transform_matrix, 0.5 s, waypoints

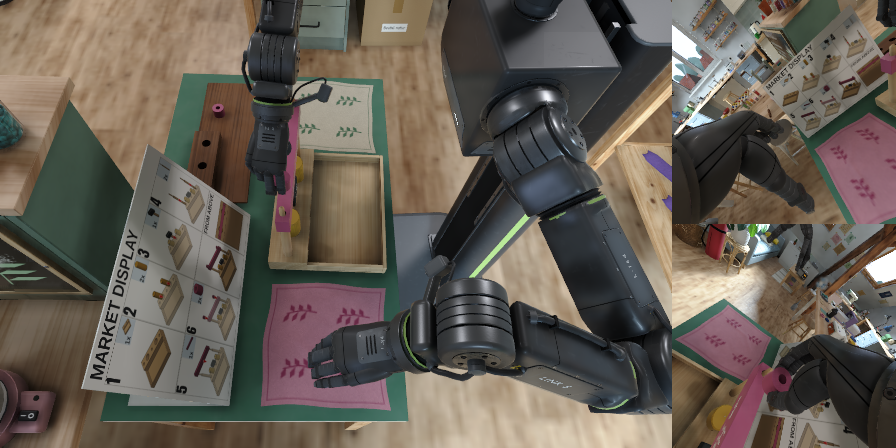R 444 149 1037, 0 -1 -100, 19 98 -1, 21, tips 13 20 104, 20 54 106, 5 52 105, -8 36 47, -18 35 43. L 343 454 1085, 0 0 -100, -100 0 0, 81, tips 13 10 103, 18 -89 104, 3 -90 105, -11 -90 102, -24 -88 86. Base. Camera 397 559 1644, -6 -47 -88, -100 6 4
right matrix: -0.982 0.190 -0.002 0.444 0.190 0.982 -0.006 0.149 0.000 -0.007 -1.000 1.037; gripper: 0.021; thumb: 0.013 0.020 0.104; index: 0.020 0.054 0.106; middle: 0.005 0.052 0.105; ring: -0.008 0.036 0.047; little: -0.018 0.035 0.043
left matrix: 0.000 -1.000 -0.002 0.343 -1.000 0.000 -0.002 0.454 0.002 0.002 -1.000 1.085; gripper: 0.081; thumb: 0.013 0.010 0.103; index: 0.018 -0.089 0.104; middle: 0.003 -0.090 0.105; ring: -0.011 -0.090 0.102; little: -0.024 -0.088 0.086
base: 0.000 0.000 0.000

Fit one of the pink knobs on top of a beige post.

right matrix: -0.982 0.191 0.001 0.444 0.191 0.982 -0.002 0.179 -0.001 -0.001 -1.000 1.028; gripper: 0.006; thumb: 0.014 0.034 0.101; index: 0.018 0.046 0.104; middle: 0.005 0.046 0.103; ring: -0.008 0.035 0.047; little: -0.018 0.034 0.043
left matrix: -0.001 -1.000 -0.002 0.344 -1.000 0.001 -0.003 0.453 0.003 0.002 -1.000 1.085
